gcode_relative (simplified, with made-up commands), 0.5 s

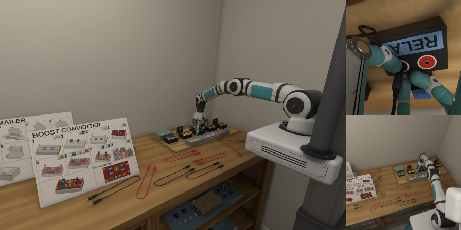R 802 -190 48, 9 -12 -99, 94 35 5, 18, tips 0 -17 132, 106 -34 135, 10 13 132, -10 14 132, -107 -35 134. Base. Camera -197 864 570, 76 -59 -28, -61 -80 4

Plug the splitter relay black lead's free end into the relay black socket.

G91 G1 X-0.2 Y-4.3 Z10.6 A0.0 B0.0 C0.0 S22.9
M100 (index) 2.3 -1.0 -2.1
M100 (ring) -2.0 1.1 1.1
M100 (little) -1.4 -0.5 -1.2
